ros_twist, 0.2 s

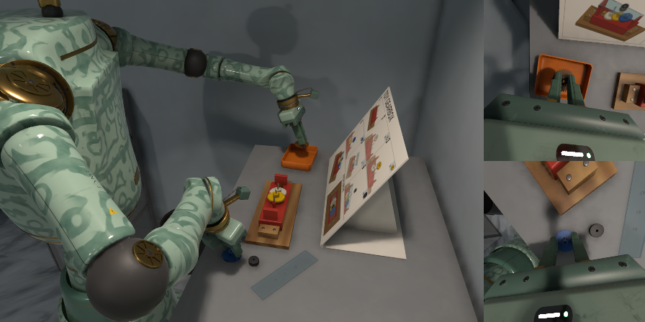R 367 -155 22, 23 25 -94, 70 -71 -1, 28. L 647 238 81, 32 -17 -93, -51 -86 -1, 12. Base. Camera 350 -767 623, 8 86 -51, 99 -12 -6

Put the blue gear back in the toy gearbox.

right_twist: {linear: {x: 0.002, y: 0.000, z: -0.011}, angular: {x: 0.00, y: 0.00, z: 0.00}}
right_gripper: {position: 0.028}
left_twist: {linear: {x: 0.000, y: 0.000, z: 0.000}, angular: {x: 0.00, y: 0.00, z: 0.00}}
left_gripper: {position: 0.000}
cmd_vel: {linear: {x: 0.000, y: 0.000}, angular: {z: 0.00}}
